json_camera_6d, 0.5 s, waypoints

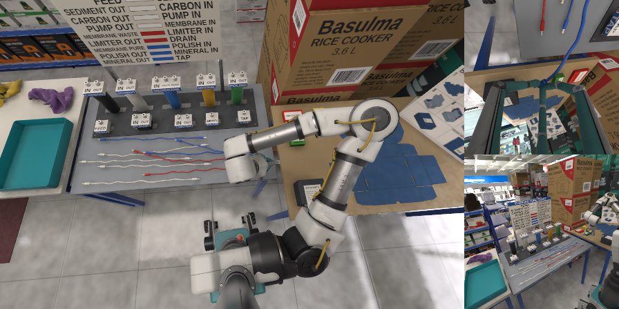R 168 39 839, 50 -3 87, 27 -94 -19, 5, tips 0 -10 197, 0 8 196, -6 7 197. Base. Camera 1740, 0 -36 -93
{"arm": {"position": [0.168, 0.039, 0.839], "rotation": [-0.824, -0.330, 0.462, 0.271, -0.944, -0.190], "gripper": 0.005, "thumb": [0.000, -0.010, 0.197], "index": [0.000, 0.008, 0.196], "middle": [-0.006, 0.007, 0.197]}, "base": [0.000, 0.000, 0.000]}

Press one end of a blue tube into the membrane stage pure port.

{"arm": {"position": [0.153, 0.009, 0.794], "rotation": [-0.756, -0.625, 0.194, 0.518, -0.753, -0.406], "gripper": 0.055, "thumb": [0.000, 0.025, 0.180], "index": [-0.033, -0.019, 0.172], "middle": [0.033, -0.019, 0.171]}, "base": [0.000, 0.000, 0.000]}
